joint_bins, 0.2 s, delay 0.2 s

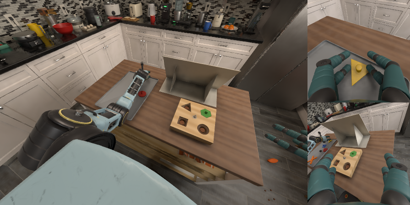R joints -16 60 26 133 -91 55 -87, 464 -239 1113, 64 60 -47, 53 -80 -29, 112, tips 19 -66 131, 19 66 131, -19 66 131, -19 -66 131. L joints 31 21 7 63 -13 -47 122, 663 533 907, 65 51 -56, 62 -79 -1, 37, tips 19 27 131, 19 -27 131, -19 -27 131, -19 27 131. Torso joints 739. Base. Head 35 51. Camera 116 43 1433, 51 36 -78, 57 -82 0

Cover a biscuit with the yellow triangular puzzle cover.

128 128 128 128 128 128 128 255 128 128 128 128 128 128 128 128 128 128 128 128 128 128 128 128 128 128 128 84 128 128 128 128 128 128 128 134 128 128 122 128 128 128 128 128 128 128
